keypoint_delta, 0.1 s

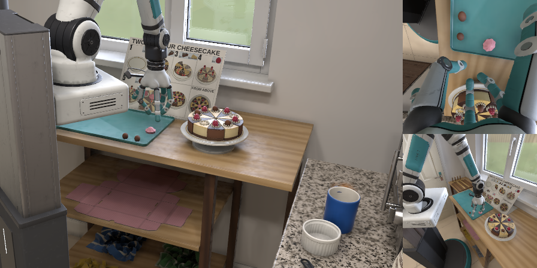R -122 609 1554, 1 100 0, 89 -1 45, 32, tips 0 -24 147, 112 -37 129, 14 20 146, -14 19 147, -112 -37 129. Base. Camera 727, 2 41 91, 100 -6 0

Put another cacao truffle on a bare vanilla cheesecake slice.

R456523487490500512507500489t500500500i500500500m500500500r500499500l500500500 B500500500
